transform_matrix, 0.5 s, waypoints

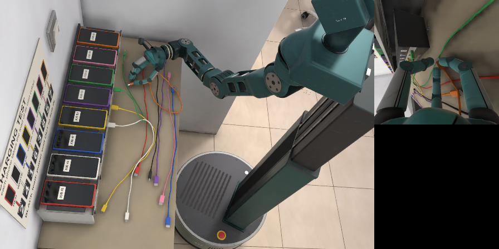R 575 -30 29, 38 77 -51, -46 -32 -83, 15, tips 0 -15 152, 13 8 152, -15 9 153. Base. Camera 205 733 1228, 7 -49 -87, -89 -41 17
matrix: 0.802 -0.458 0.384 0.575 -0.553 -0.325 0.767 -0.030 -0.227 -0.827 -0.514 0.029; gripper: 0.015; thumb: 0.000 -0.015 0.152; index: 0.013 0.008 0.152; middle: -0.015 0.009 0.153
base: 0.000 0.000 0.000

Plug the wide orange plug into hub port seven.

matrix: 0.802 -0.458 0.384 0.575 -0.553 -0.325 0.767 -0.030 -0.226 -0.827 -0.514 0.028; middle: -0.014 0.008 0.153
